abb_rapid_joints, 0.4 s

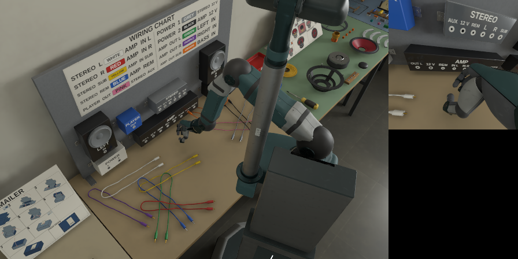R joints -73 62 105 -28 45, 194 561 88, -35 31 -88, 78 62 -9, 11, tips 17 28 107, 18 65 108, 6 44 74. Torso joints 803. Base. Camera -682 121 1326, 59 24 -77, 37 -93 0
MoveAbsJ [-73.1,62.2,104.9,-27.7,45.2], vmax, fine, tool0;
g_MoveTo 10.8;
Set_thumb [17.5,28.5,106.7];
Set_index [17.8,65.1,107.9];
Set_middle [6.4,43.5,74.2];
Set_torso [803.2];
Set_base [0.0,0.0,0.0];

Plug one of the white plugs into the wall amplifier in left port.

MoveAbsJ [-80.5,61.8,108.5,-35.4,29.2], vmax, fine, tool0;
g_MoveTo 11.0;
Set_thumb [17.6,29.1,106.8];
Set_index [17.9,65.7,107.5];
Set_middle [6.4,43.7,73.7];
